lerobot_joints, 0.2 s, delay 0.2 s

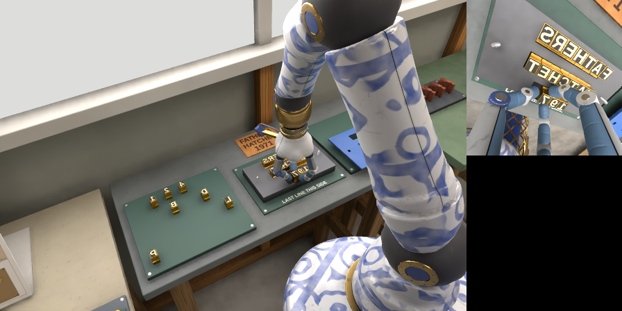R joints -7 24 -38 129 18 32 71, 363 -176 32, -3 -9 -100, -41 -91 9, 21, tips 0 -17 146, 16 7 145, -18 10 146. Torso joints 528. Base. Camera 89 346 665, 49 -53 -69, -78 -63 -6
{"j1.pos": -7.2, "j2.pos": 24.5, "j3.pos": -38.1, "j4.pos": 128.9, "j5.pos": 18.1, "j6.pos": 32.1, "j7.pos": 70.9, "grip.pos": 15, "thumb_x.pos": 0.0, "thumb_y.pos": -17.5, "thumb_z.pos": 145.8, "index_x.pos": 15.6, "index_y.pos": 7.4, "index_z.pos": 145.4, "middle_x.pos": -18.0, "middle_y.pos": 9.8, "middle_z.pos": 146.4, "t1.pos": 528.2, "forward.pos": 0.0, "left.pos": 0.0, "turn_left.pos": 0.0}

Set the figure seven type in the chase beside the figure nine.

{"j1.pos": -7.9, "j2.pos": 23.7, "j3.pos": -38.8, "j4.pos": 128.8, "j5.pos": 17.3, "j6.pos": 32.9, "j7.pos": 71.5, "grip.pos": 17, "thumb_x.pos": 0.0, "thumb_y.pos": -17.8, "thumb_z.pos": 145.8, "index_x.pos": 20.1, "index_y.pos": 10.4, "index_z.pos": 146.9, "middle_x.pos": -17.3, "middle_y.pos": 9.9, "middle_z.pos": 146.4, "t1.pos": 528.2, "forward.pos": -0.1, "left.pos": 0.2, "turn_left.pos": 0.0}
